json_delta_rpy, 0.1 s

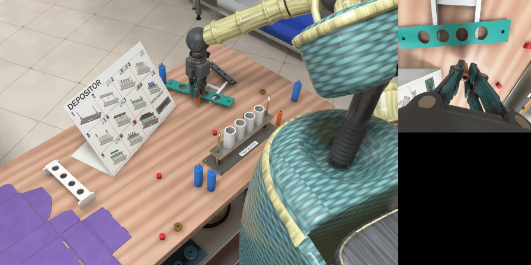R 809 -83 102, 1 -1 -100, -95 -32 -1, 12. Base. Camera -257 457 1106, 62 -32 -72, -45 -90 2

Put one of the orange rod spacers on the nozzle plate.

{"arm": {"position": {"x": -17.8, "y": 4.0, "z": 11.0}, "grip": 0.00}}
